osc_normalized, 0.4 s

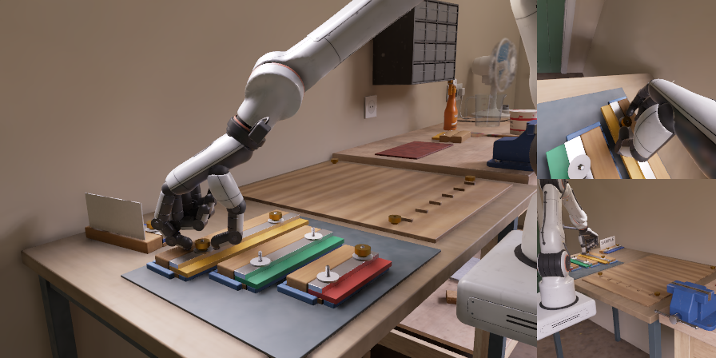R 523 428 32, -1 -1 -100, 80 60 -1, 15, tips 25 41 155, 24 93 157, 9 62 105, -14 57 94, -31 55 84. Camera -38 858 317, 67 -71 -24, -73 -68 -4

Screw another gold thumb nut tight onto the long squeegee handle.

[0.006, 0.010, 0.008, -0.009, -0.007, 0.002, 0.78, 0.000, 0.000, 0.000, 0.000, 0.000, 0.000, 0.000, 0.000, 0.000, 0.000, 0.000, 0.000, 0.000, 0.000, 0.000]
